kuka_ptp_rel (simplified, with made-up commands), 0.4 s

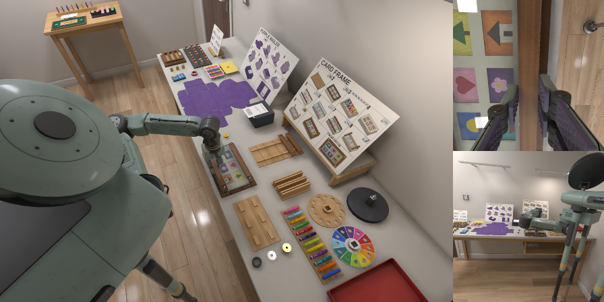R joints -68 98 79 134 -103 -92 -122, 565 1 50, 0 0 -100, -83 56 0, 21. Torso joints 619. Base. Camera 92 -416 920, 51 38 -77, 55 -83 -4

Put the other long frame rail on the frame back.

PTP_REL {A1 -0.11, A2 0.33, A3 0.38, A4 0.07, A5 0.03, A6 0.52, A7 0.10}
GRIP(12.7)
